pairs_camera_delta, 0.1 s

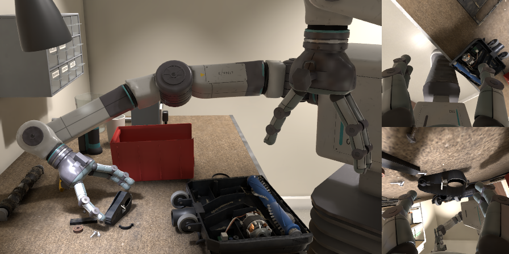R -184 172 882, 78 62 3, 33 -45 83, 114, tips 0 -66 146, 12 65 147, -12 65 147. L 188 31 563, 0 95 31, -74 -21 64, 126, tips 0 75 145, 12 -74 147, -12 -74 147. Camera 486, 0 -95 -31

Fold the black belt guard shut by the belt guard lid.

R: position x=-2 y=-31 z=-9 rotation rx=+1.8 ry=-1.5 rz=+5.6 grip=+1 thumb thumb_x=+0 thumb_y=+0 thumb_z=+0 index index_x=+0 index_y=+0 index_z=+0 middle middle_x=+0 middle_y=+1 middle_z=+0 | L: position x=+1 y=+0 z=+0 rotation rx=+0.0 ry=+0.0 rz=+0.0
